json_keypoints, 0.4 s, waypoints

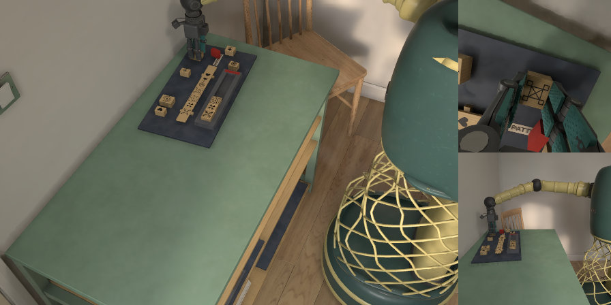R 920 -199 42, 0 0 -100, 0 -100 0, 34. Camera 231 1181 1272, 25 -59 -77, -94 -35 -3
{"arm": {"points": [919.8, -198.6, 161.6, 920.3, -172.0, 41.5, 920.2, -226.3, 41.7]}}

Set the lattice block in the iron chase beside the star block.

{"arm": {"points": [906.7, -184.9, 196.4, 904.2, -162.6, 76.4, 910.1, -207.8, 76.5]}}
